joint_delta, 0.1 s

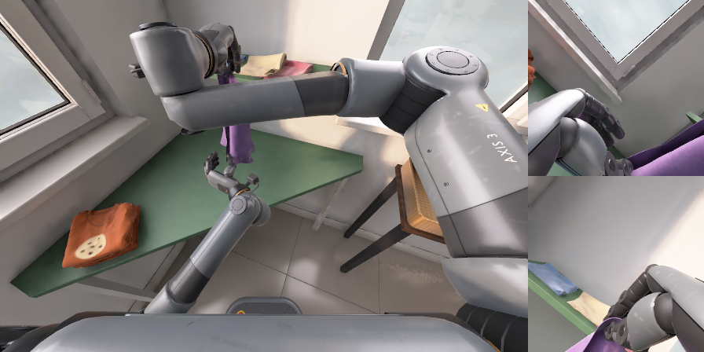R joints 101 28 -77 102 27 -105 99, 598 93 1235, 63 -16 -76, 74 -17 65, 0, tips 16 39 124, 24 51 125, 6 53 126, -13 48 121. L joints 0 10 -38 123 102 82 -30, 540 138 992, 100 5 -2, 5 -100 -4, 26, tips 17 -26 124, 25 -68 125, 6 -68 124, -14 -68 121. Torso joints 647. Base. Head 0 50. Camera 127 0 1397, 64 0 -77, 0 -100 0

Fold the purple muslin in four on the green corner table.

R500500501500501500500500t504531486i498481491m500488494r500500500 L522513502492519513502501t500500500i500499500m500500500r500500500 B500500500
